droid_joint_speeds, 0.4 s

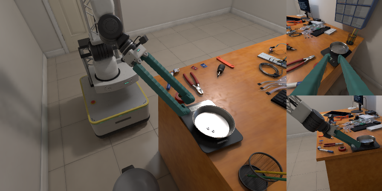R joints 0 8 130 94 29 58, 833 199 62, 60 48 -64, 63 -78 0, 46. Torso joints 102. Camera 1208 -109 589, -67 23 -71, 39 92 -7

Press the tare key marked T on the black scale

[-0.01, 0.00, 0.01, 0.03, -0.01, -0.03, 1.00, 0.000]
